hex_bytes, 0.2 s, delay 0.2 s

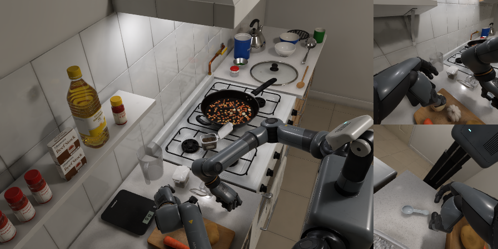R 105 1127 793, 0 100 -1, 86 0 -52, 13, tips 17 26 108, 26 67 109, 6 44 75, -13 40 66. L -93 949 696, 30 86 41, 60 17 -79, 60, tips 17 -9 124, 27 -85 125, 6 -85 125, -16 -86 121. Camera 1171, -4 65 76, 100 6 0

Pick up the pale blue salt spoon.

80780680E7FF7FD7ECDD98008008008008008008008008008008008008008008008008008005F9800800800800800800800800800800800800
